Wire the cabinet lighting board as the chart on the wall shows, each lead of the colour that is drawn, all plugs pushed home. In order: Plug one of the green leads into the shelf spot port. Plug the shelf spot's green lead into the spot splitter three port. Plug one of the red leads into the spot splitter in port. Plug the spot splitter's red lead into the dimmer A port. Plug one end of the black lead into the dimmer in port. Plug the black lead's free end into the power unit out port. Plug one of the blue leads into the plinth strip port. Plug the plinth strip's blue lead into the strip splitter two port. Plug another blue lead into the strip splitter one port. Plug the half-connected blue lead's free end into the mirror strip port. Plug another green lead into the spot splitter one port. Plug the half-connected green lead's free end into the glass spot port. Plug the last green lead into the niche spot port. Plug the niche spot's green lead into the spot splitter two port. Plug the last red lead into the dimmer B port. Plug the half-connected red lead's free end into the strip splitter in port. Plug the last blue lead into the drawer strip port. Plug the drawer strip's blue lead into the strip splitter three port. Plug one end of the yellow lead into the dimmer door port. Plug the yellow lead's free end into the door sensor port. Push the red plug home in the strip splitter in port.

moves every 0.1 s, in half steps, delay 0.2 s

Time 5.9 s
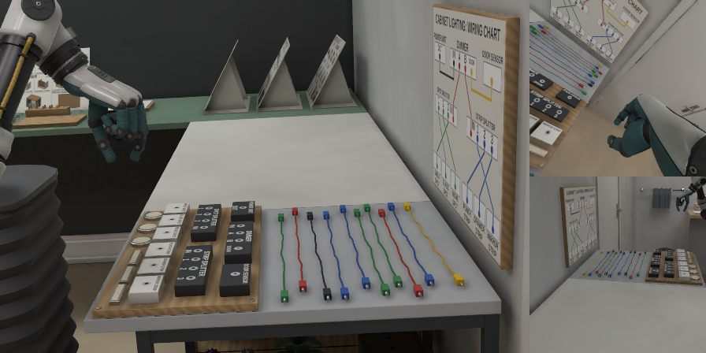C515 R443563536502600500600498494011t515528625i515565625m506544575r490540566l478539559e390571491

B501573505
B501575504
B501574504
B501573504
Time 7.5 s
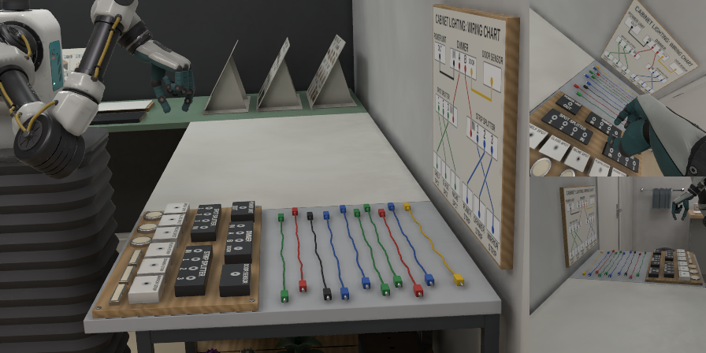C515 R452562637502600500600498498011t515528625i515565625m506544575r490540566l478539559e399570588

B500500500
hold
R500496513502500499500
R503496514506502500500
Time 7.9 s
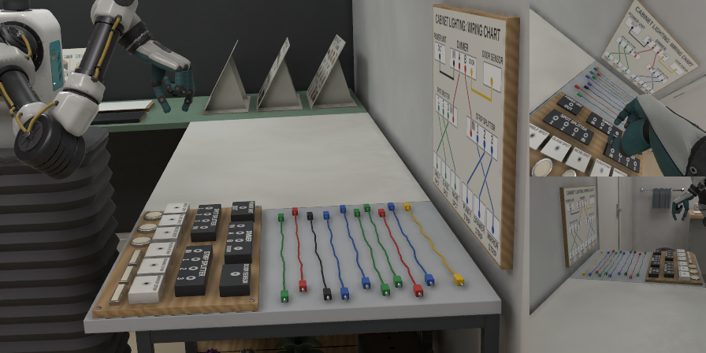C515 R451563637502600501600498498011t515528625i515565625m506544575r490540566l478539559e399570589

R507496513511504500500
R508496512515506501500
R512498517519508500500
R514496522523510500500
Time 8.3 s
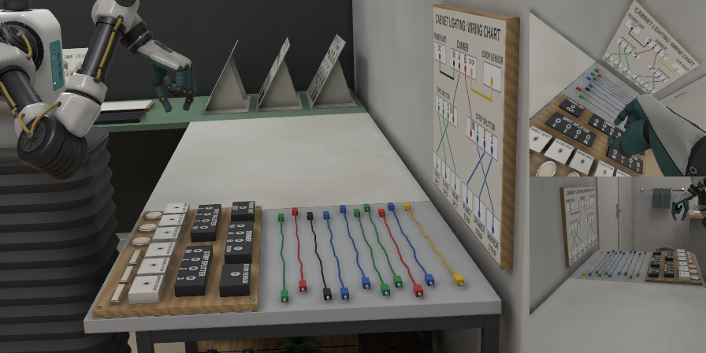C515 R452562639502600504600498496011t515528625i515565625m506544575r490540566l478539559e400571590

R516494528528512501500
R519494529533512503500
R523494530537514504500
R526492531543518506500
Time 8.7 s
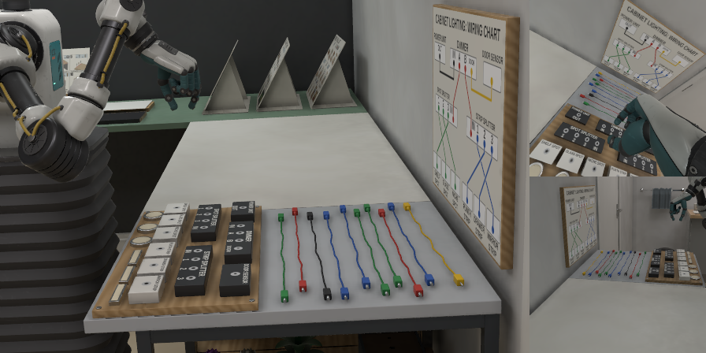C515 R455562643502598519600500490011t515528625i515565625m506544575r490540566l478539559e400572591

R527488533547520507500
R529486534552522509500
R533482533556524510500
R537480533560528515500
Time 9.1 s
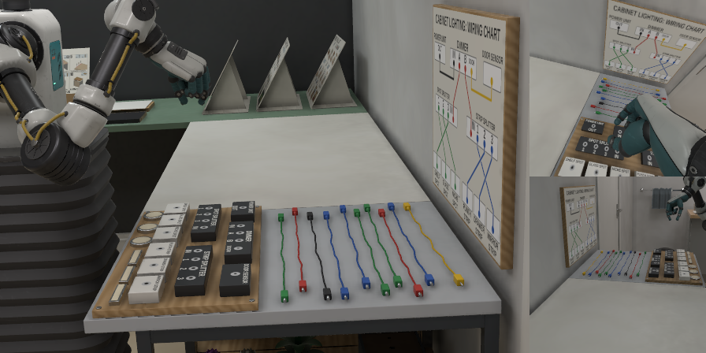C515 R460561649502590544598508480011t515528625i515565625m506544575r490540566l478539559e400574593

R540478530564530518500
R543476525569532520500
R545476520571532521500
R547474513575534526500
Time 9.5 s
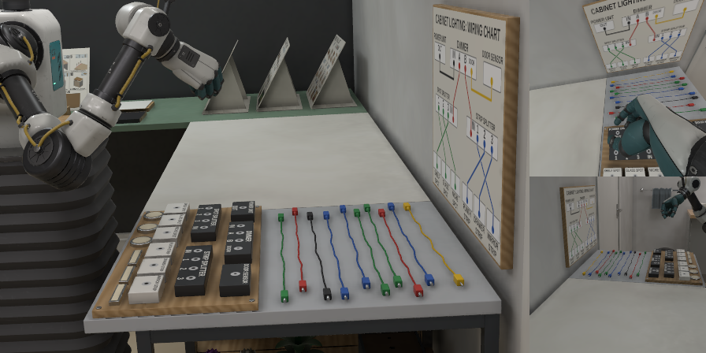C515 R467557656505567574592526470011t515528625i515565625m506544575r490540566l478539559e400578595

R553474507578536529500
R558474496582538534500
R561478487586538538500
R564482477589538541500
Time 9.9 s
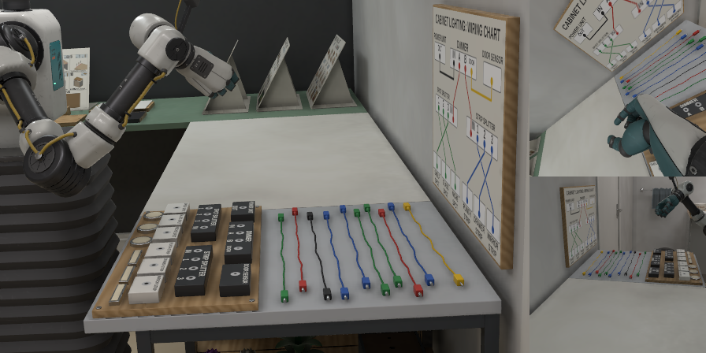C515 R477551659516527595578555471011t515528625i515565625m506544575r490540566l478539559e399581597

R566490466592538544500
R569496454595538547500
R573504442604540548500
R575512431609542544500
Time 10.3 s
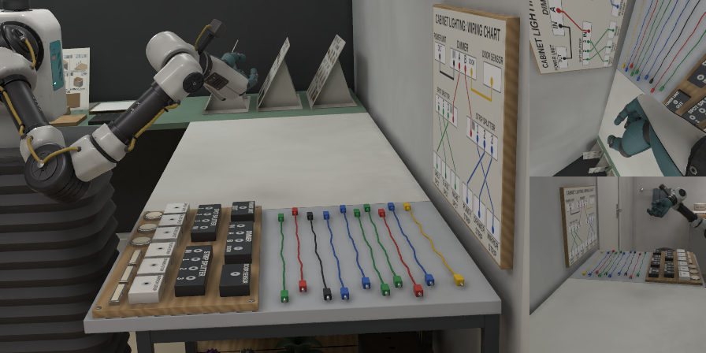C515 R490546655539479590555584495011t515528625i515565625m506544575r490540566l478539559e398586600

R577518424611542537500
R570518422604540523500
R561516425587540507500
R549518429570544494500
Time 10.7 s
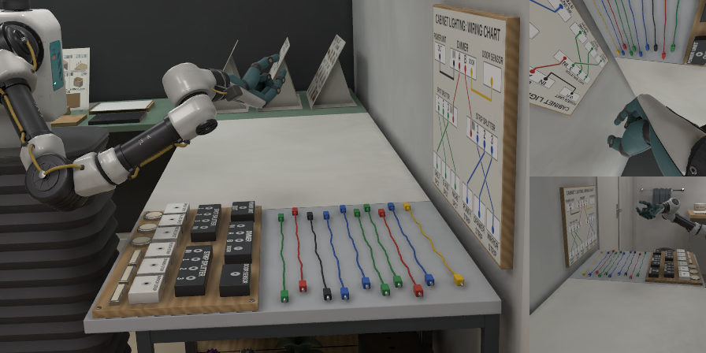C515 R506547640570446547534583545011t515528625i515565625m506544575r490540566l478539559e396591606

R541522430558548490500
R532534429550550493500
R527546427548552498500
R521554427548554504500
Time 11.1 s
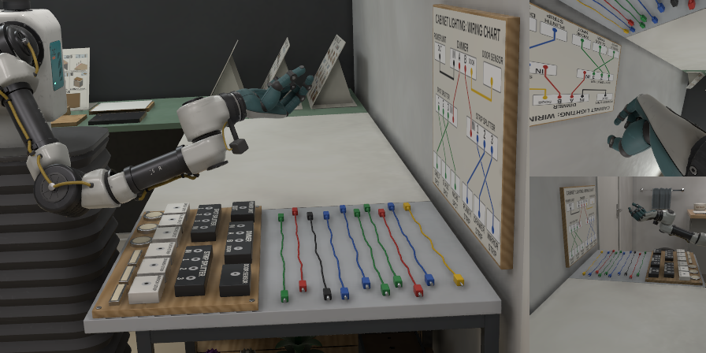C515 R517551624576435495550553569011t515528625i515565625m506544575r490540566l478539559e396598616

R516558426550552510500
R512554428555550510500
R509546429556548510500
R504540435560546506500
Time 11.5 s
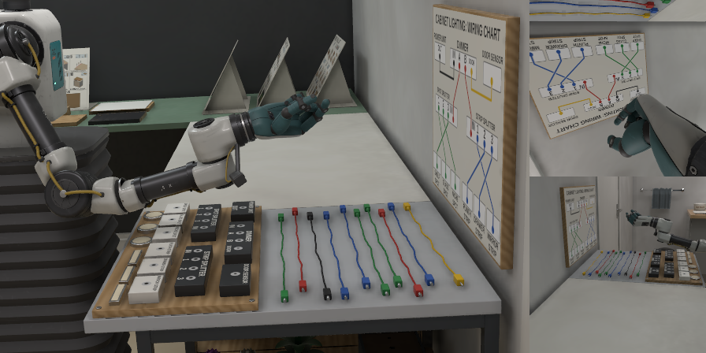C515 R522562607568445451571533562011t515528625i515565625m506544575r490540566l478539559e398603627

R502538440563544505500
R498534446566544500500
R495532455567542497500
R490532465564542494500
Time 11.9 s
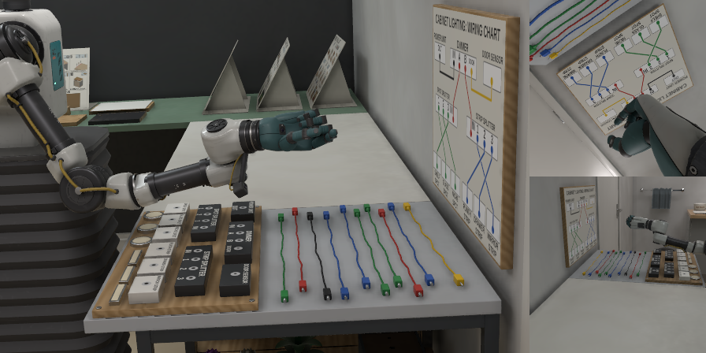C515 R522573592550475417587515548011t515528625i515565625m506544575r490540566l478539559e404602634

R486532473563542492500
R483532483561542491500
R484530491558542490500
R482528498554542489500
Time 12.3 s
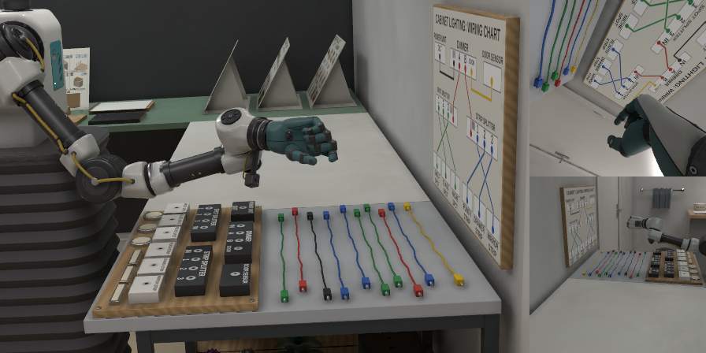C515 R520583584525514404597496525011t515528625i515565625m506544575r490540566l478539559e411598638

R480526505549540489500
R479524507545540490500
R479520514540538492500
R480516516536536494500
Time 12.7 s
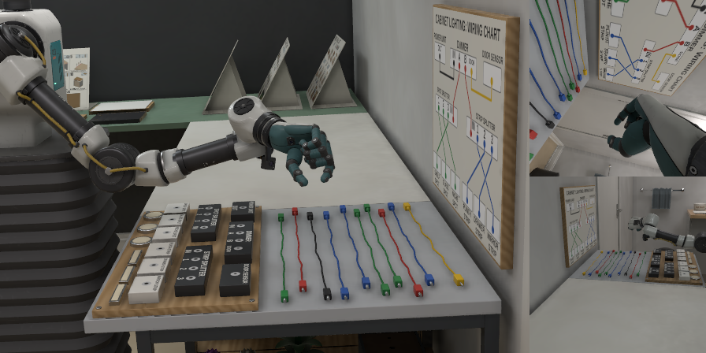C515 R516591582502547412599486494011t515528625i515565625m506544575r490540566l478539559e418593641

R481512519531534493500
R483510517528530494500
R485506518523528494500
R485506518520524495500
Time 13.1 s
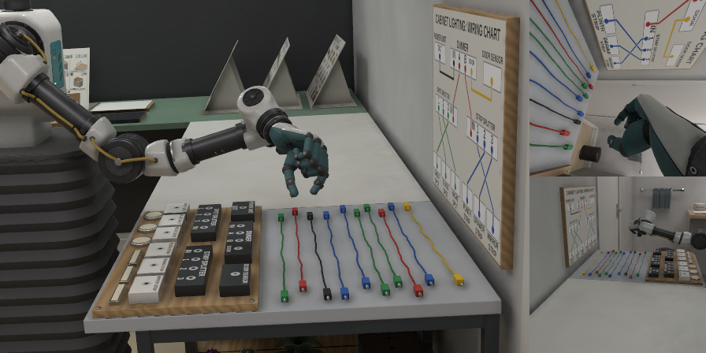C515 R512596585485567428593485467011t515528625i515565625m506544575r490540566l478539559e422589643

R487502517516522497500
R486502515515518499500
R489500512510516499500
R491498512508512499500
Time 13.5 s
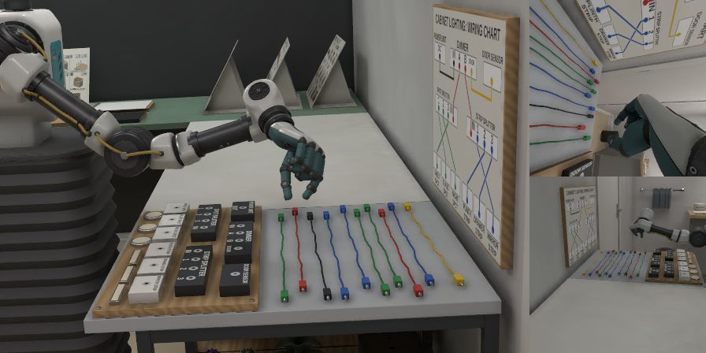C515 R509598589477577441586488450011t515528625i515565625m506544575r490540566l478539559e425586644

R494496508506508498500
hold
hold
hold
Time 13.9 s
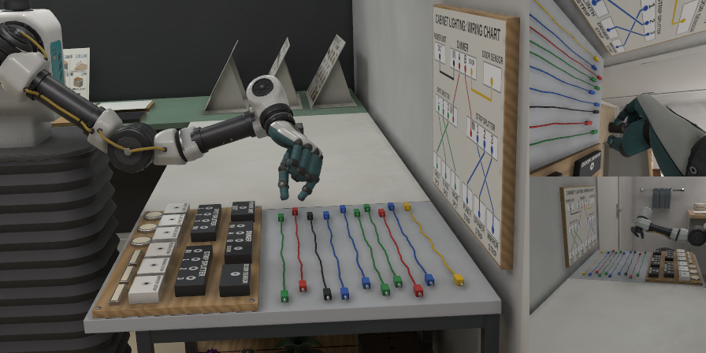C515 R508599591472581448581491442011t515528625i515565625m506544575r490540566l478539559e426584645

hold
hold
R496496501
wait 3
R490506478498490505500
R483514453494478508500
R475522430489462512500
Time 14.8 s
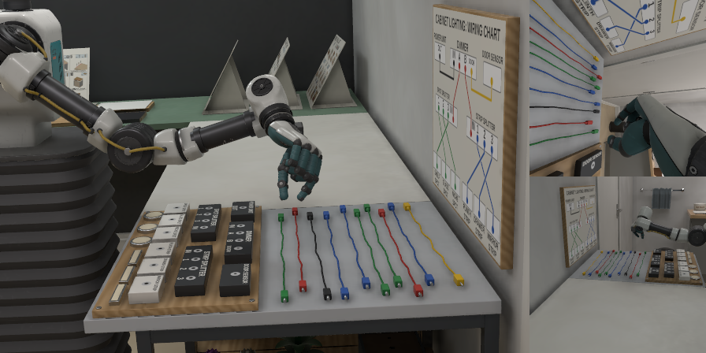C515 R507599591473581448581491442011t515528625i515565625m506544575r490540566l478539559e426584645

R473526425486452514500
R475544435484446514500
R478562450481444513500
R482576468484450510500
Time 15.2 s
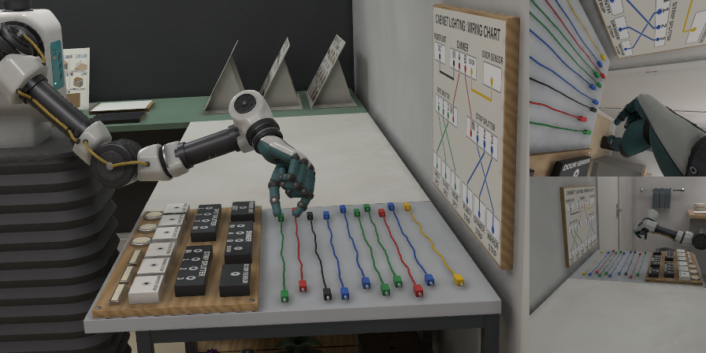C515 R504604578480575437593495465011t515528625i515565625m506544575r490540566l478539559e419590637

R486576478486460507500
R492566488491476505500
R494552496
R498528501
